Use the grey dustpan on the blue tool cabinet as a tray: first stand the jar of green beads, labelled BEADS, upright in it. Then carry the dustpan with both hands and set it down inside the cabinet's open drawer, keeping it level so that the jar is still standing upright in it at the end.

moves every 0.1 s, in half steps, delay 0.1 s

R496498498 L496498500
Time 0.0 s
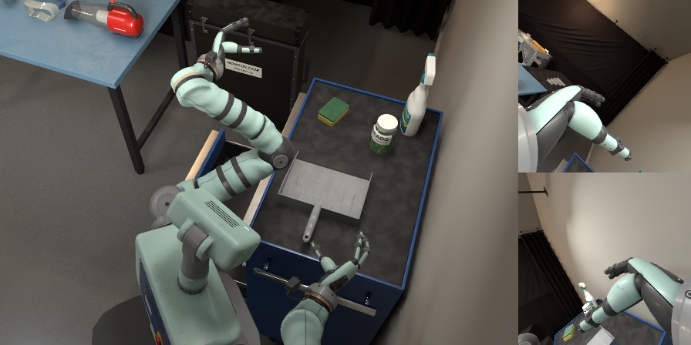C556 R541743368495515599597477509080t513490603i518589604m503590605e513751250 L495708485594499534534505406081t513510603i518411604m503411605e510764440

R498498499501500503500
R501496498503502511500
R507498495511504526500e493496501
R514500490518506543500e489496499
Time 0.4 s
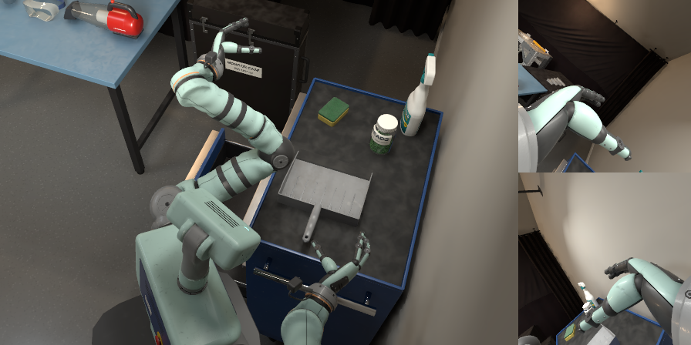C556 R542743367495512599598483507080t513490603i518589604m503590605e512750250 L494708485594499534534505406081t513510603i518411604m503411605e510764440

R523500483526512559500e486496497 L498498499
R531502476535516575500e481496497
R536504469543520590500e477496497
R540508462553526602500e472494497
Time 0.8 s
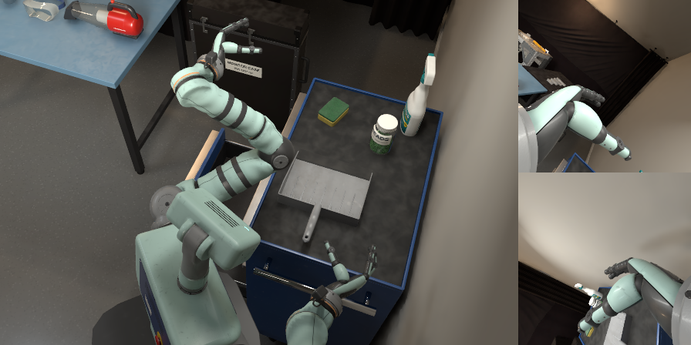C556 R548743363504487599594533500080t513490603i518589604m503590605e509750250 L495708485594499534534505406081t513510603i518411604m503411605e510764440

R542512454563534612500e469496495
R540518444573540619500e465498493
R537526438581544626500e462502491
R526532437588548629500e461506489 L496496500
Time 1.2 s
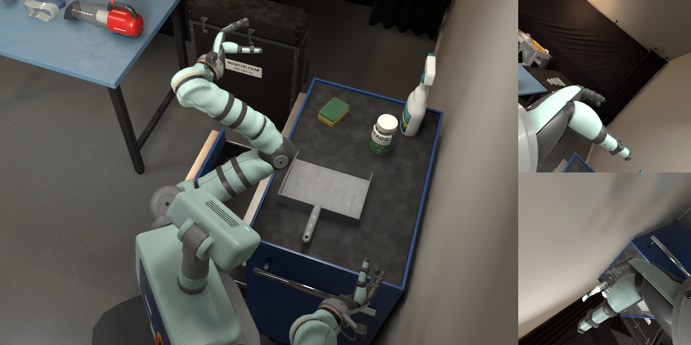C556 R560747351553463577536591519080t513490603i518589604m503590605e503750248 L495708485594499534534505406081t513510603i518411604m503411605e510764440

R513536437593552632500e461512489
R498536443597552634500e462516487
R482532452599552635500e465520484
R470524462600550633500e469522486
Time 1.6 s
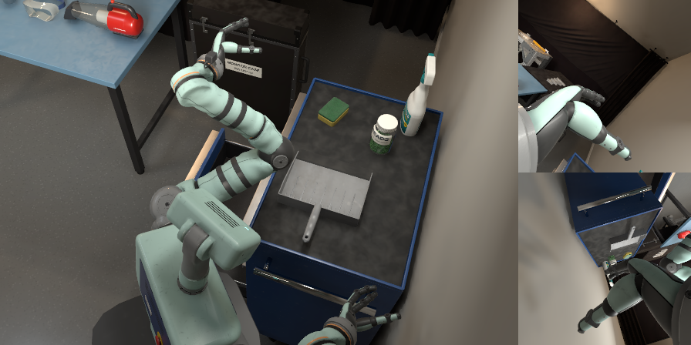C556 R563757336595506530472553580080t513490603i518589604m503590605e494754245 L495708485594499534534505406081t513510603i518411604m503411605e510764440

R462512473597544630500e472526485
R457500482591538624500e475528487
R459488488584530616500e479528489
R462476491578524606500e481528488
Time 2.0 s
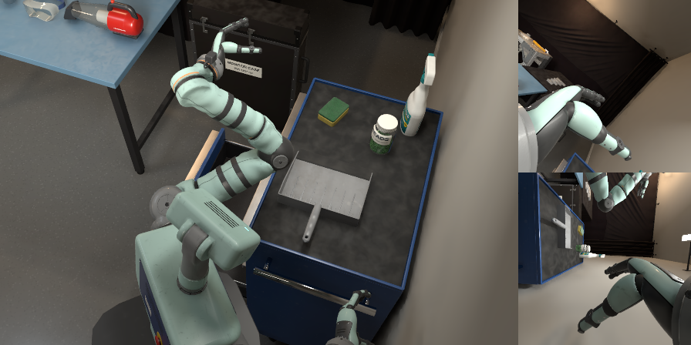C556 R554761331564570532496461592080t513490603i518589604m503590605e486760241 L494708485594499534534505406081t513510603i518411604m503411605e510764440

R466470491568518594500e485528490 L497498501
R472468492559512581500e489526492
R478470491549506566500e492522494
R483474493536504548500e495516493
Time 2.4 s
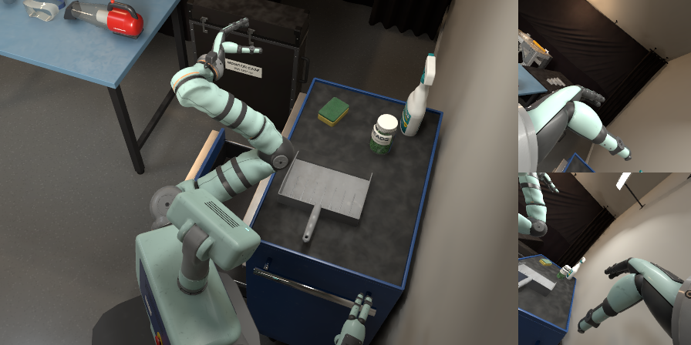C556 R546755330518573566545435561080t513490603i518589604m503590605e482766239 L495708485594499534534505406081t513510603i518411604m503411605e510764440

R488482496522502532500
R492490498510500514500
R496494500503500504500
R497496501500500500500
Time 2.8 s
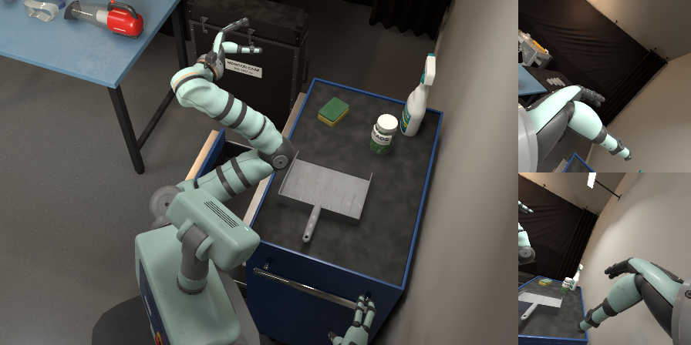C556 R544752329504565576559437550080t513490603i518589604m503590605e481769238 L495708484594499534534505406081t513510603i518411604m503411605e510764440

hold
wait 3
R495496502
hold
R496496500
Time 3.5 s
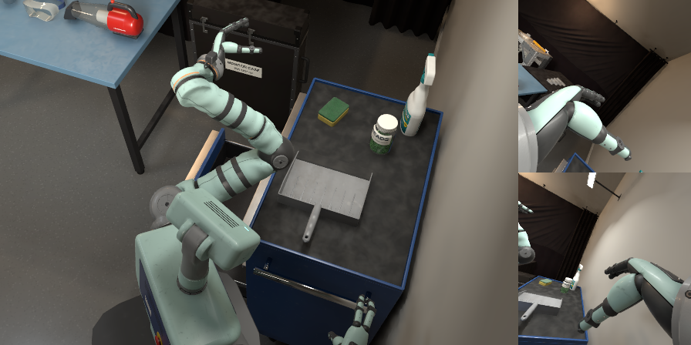C556 R544751329504565576559437550080t513490603i518589604m503590605e481769238 L495708485594499534534505406081t513510603i518411604m503411605e510764440

hold
hold
R497490505505500496500t500501501i500499501m500498500 L511500501503500506500
R499482511508498493500t500507501i500493501m500493500 L527504500509500514500
R499476515511498492500t500511501i500488501m500488500 L538508500514500521500
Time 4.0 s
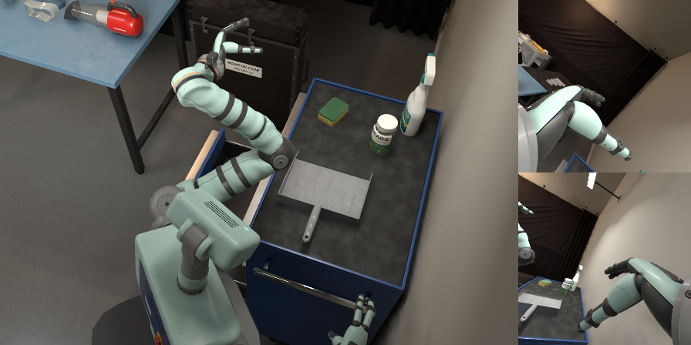C556 R543751330505564577558435550080t513490603i518589604m503589605e481769238 L496708485594501534534507406081t513510603i518411604m503411605e510765441

R500472518514498490500t500514501i500490500m500488500 L547510500516500526500
R501468521516496486500t500513500i500494499m500488500 L554512501518500530500
R501464521519496485500t500512500i500493499m500488500 L555514499520500531500
R500462522520498483500t500512500i500490500m500488500 L555516499519502528500e498546526
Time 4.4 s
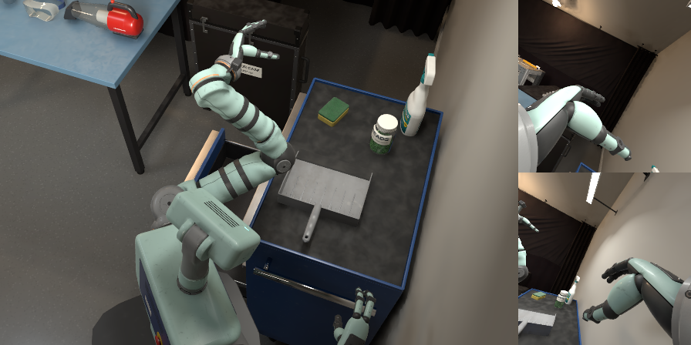C556 R544745334508555583551426544059t513504605i518576606m503576605e487770237 L507711484592515535531525408081t513510603i518411604m503411605e512773444

R500462522520500483500t500512500i500489500m500488500 L555518499519502528500
R500460522520500483500i500488500m500495500 L552520500520502531500
R500460522520498483500t500503500i500495500m500495500 L552520500520504531500
R501462521520498483500i500497500m500499500 L553522498519504528500
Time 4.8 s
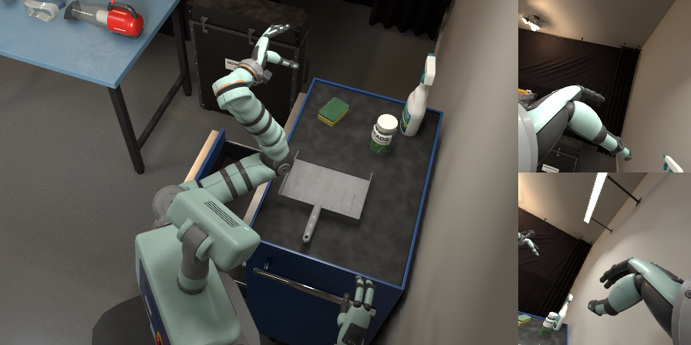C556 R545736339514541590541415533033t513517605i518564606m504562605e495771237 L520716484587530538522545414081t513510603i518411604m503411605e511783449

R501460519520500483500t500507499i500495499m500496499 L554524496519502528500
R501460519522502484500t500501500i500498500m500498500 L551524497518504530500
R499460520522504484500t500506499i500495499m500497500 L548526498518504530500e486530527
R498458517519504485500t500498500i500501500m500500501 L549528496521504529500
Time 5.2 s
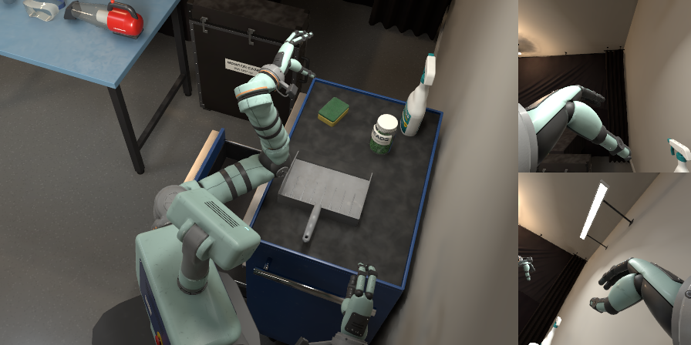C556 R547727343518525595530406519024t513521604i518558605m504559605e506772238 L532723483579544542508561421081t513510603i518411604m503411605e510790452

R498458517519506485500i500501500 L548530498521506529500
R497458514521508486500m500501500 L549532496519506528500
R497458510521508486500 L547532495519506528500
R496458507518512487500 L547534495519506528500
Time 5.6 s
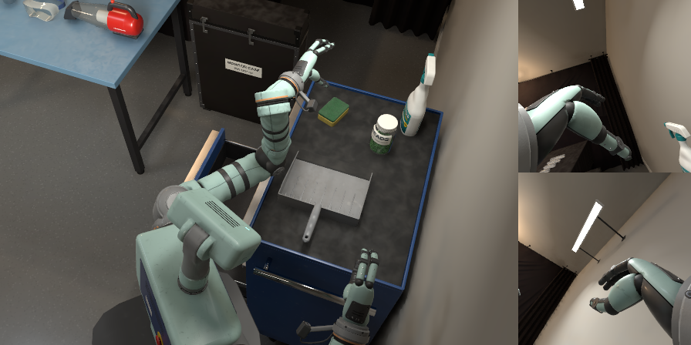C556 R547718346524508597519402504026t513520604i518559605m504559606e515770240 L544730483569554548490573432081t513510603i518411604m503411605e507796457

R495458504519514490500 L547536495519506528500
R496460500518516491500 L545538496518508530500
R495462497515518492500 L543542495518508530500
R493466492514520494500 L543542495521508529500e480514521
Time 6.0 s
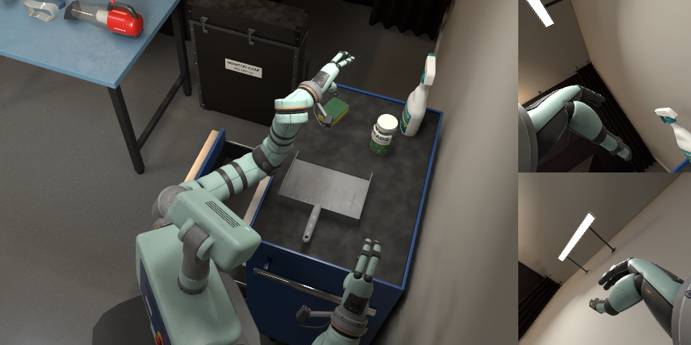C556 R548709347534493594510401489027t513520604i518559605m504559605e521767243 L555740482558561554470578445081t513510603i518411604m503411605e504801460

R492470485513522498500 L543542495521508529500e480512521
R491474482511524501500 L541544494519510528500e485510515
R491478482508524502500 L541546494517510527500e490510511
R491478479505524503500 L539544498517510527500e489506512
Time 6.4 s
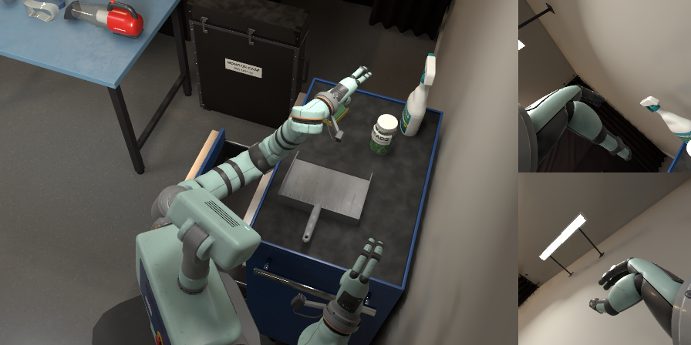C556 R547703344549484586506403478027t513520604i518559605m504559605e523765245 L565750481548563561450576460081t513510603i518411604m503411605e501803464

R489480478504524502500 L538546497518510530500
R489484478501524503500 L536546496518512530500
R486486479500526504500 L535546498516512529500
R484488478497524505500 L532548499516512529500
